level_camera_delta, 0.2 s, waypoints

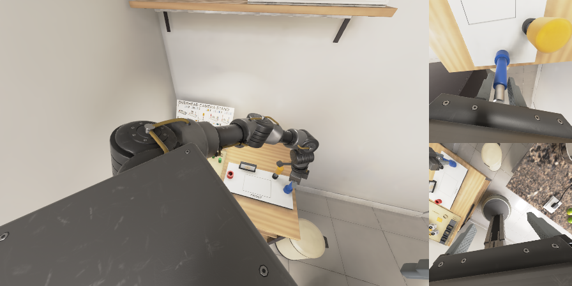R 340 298 -53, 0 100 0, 53 0 -85, 110. L 428 712 343, 22 96 -15, 59 0 81, 31. Base. Head 58 49. Camera 834, 0 75 66, 100 0 0

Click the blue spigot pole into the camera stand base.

R499500500 L499498499500501501508 B500500500 E500500
